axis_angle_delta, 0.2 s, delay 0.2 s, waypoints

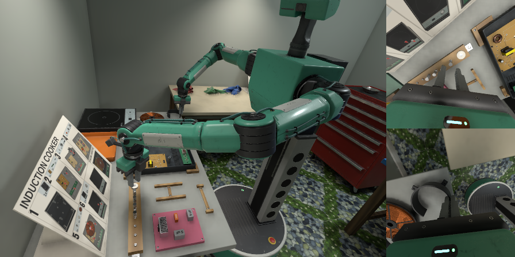R 417 -481 34, 0 1 -100, -100 3 0, 3. L 735 201 95, 0 0 -100, -71 -71 0, 24. Base. Camera 724 764 661, -27 -82 -50, -96 25 12

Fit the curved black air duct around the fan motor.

right position: 2.4 3.7 5.8; rotation: -0.38 -0.17 -0.91 0.8; gripper: 0.0
left position: 0.0 0.0 0.0; rotation: -0.72 0.67 -0.18 0.4
base: 0.0 0.0 0.0
